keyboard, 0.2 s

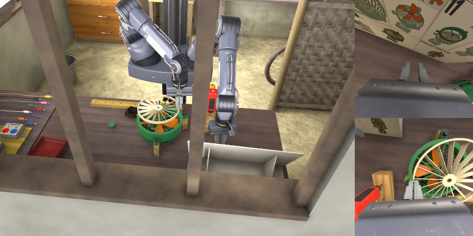R 19 901 1051, -1 100 0, -100 -1 -6, 2. L 201 993 912, 0 100 0, -99 0 -16, 20. Base. Camera 1085, 1 68 73, 100 -1 0

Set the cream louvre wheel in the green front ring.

R> d7 f13 s1 x2
